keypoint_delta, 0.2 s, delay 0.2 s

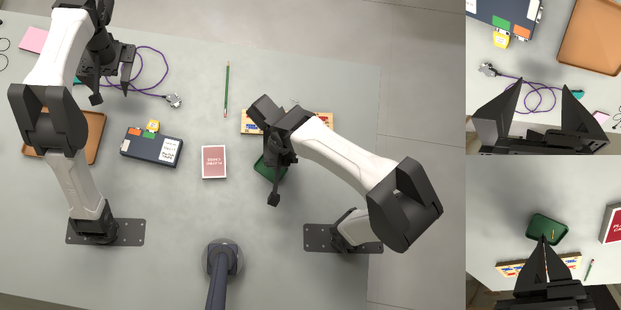R 103 903 238, -1 99 14, -100 -1 1, 4. L -315 841 422, -5 100 -6, -99 -5 9, 75. Camera 948, 0 96 29, 100 0 0

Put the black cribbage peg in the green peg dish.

R499503500495500501504500501
